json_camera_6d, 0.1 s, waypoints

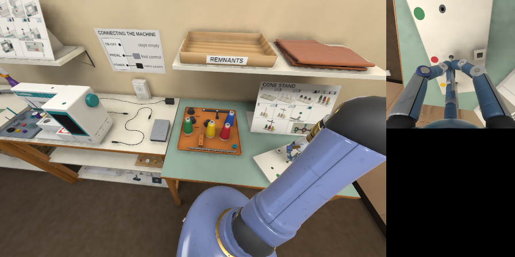R 486 144 659, -1 64 77, 34 -72 60, 0, tips 0 -6 147, 8 4 147, -8 5 146. Base. Camera 1470, 0 -64 -77
{"arm": {"position": [0.486, 0.144, 0.659], "rotation": [-0.942, -0.265, 0.208, 0.337, -0.725, 0.601], "gripper": 0.000, "thumb": [0.000, -0.006, 0.147], "index": [0.008, 0.004, 0.147], "middle": [-0.008, 0.005, 0.146]}, "base": [0.000, 0.000, 0.000]}

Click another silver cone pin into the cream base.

{"arm": {"position": [0.486, 0.147, 0.663], "rotation": [-0.942, -0.268, 0.204, 0.336, -0.727, 0.599], "gripper": 0.000, "thumb": [0.000, 0.002, 0.142], "index": [-0.005, -0.001, 0.140], "middle": [0.004, -0.002, 0.139]}, "base": [0.000, 0.000, -0.001]}
